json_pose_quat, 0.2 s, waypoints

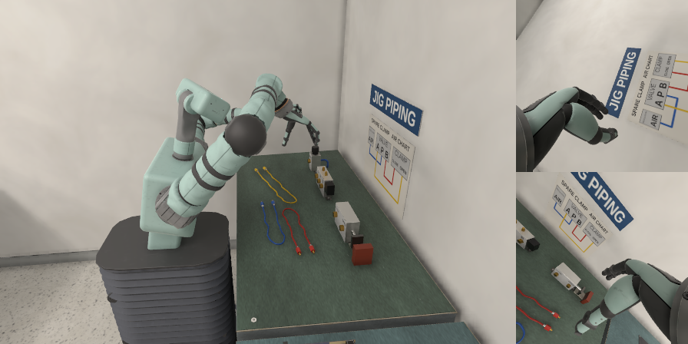R 472 -24 401, 0 0 -100, 100 0 0, 81, tips 13 -10 103, 18 89 104, 3 90 105. L 537 428 352, 88 11 -46, -46 46 -76, 28, tips 13 -19 105, 18 -59 106, 4 -59 105. Base. Camera 308 -986 781, 2 90 -44, 100 -5 -5
{"right": {"position": [0.472, -0.024, 0.401], "rotation": [0.001, -0.707, -0.707, -0.002], "gripper": 0.081, "thumb": [0.013, -0.010, 0.103], "index": [0.018, 0.089, 0.104], "middle": [0.003, 0.090, 0.105]}, "left": {"position": [0.537, 0.428, 0.352], "rotation": [0.466, -0.467, 0.716, -0.228], "gripper": 0.028, "thumb": [0.013, -0.019, 0.105], "index": [0.018, -0.059, 0.106], "middle": [0.004, -0.059, 0.105]}, "base": [0.000, 0.000, 0.000]}

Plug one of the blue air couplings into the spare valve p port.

{"left": {"position": [0.520, 0.372, 0.346], "rotation": [0.416, -0.359, 0.752, -0.365], "gripper": 0.021, "thumb": [0.013, -0.021, 0.105], "index": [0.018, -0.058, 0.106], "middle": [0.004, -0.058, 0.105]}}
